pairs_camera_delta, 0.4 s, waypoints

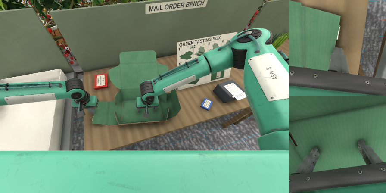R 13 79 704, -1 50 87, -100 7 -5, 89. L -303 85 677, -1 57 82, -100 7 -6, 0. Base. Head 0 55. Camera 638, 0 -57 -82

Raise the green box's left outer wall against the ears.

R: position x=+0 y=+5 z=+7 rotation rx=+0.1 ry=+0.2 rz=-0.1 grip=+1 | L: position x=+37 y=-28 z=-34 rotation rx=+0.1 ry=+0.8 rz=-0.4 | base forward=+0 left=+0 turn_left=+0.0
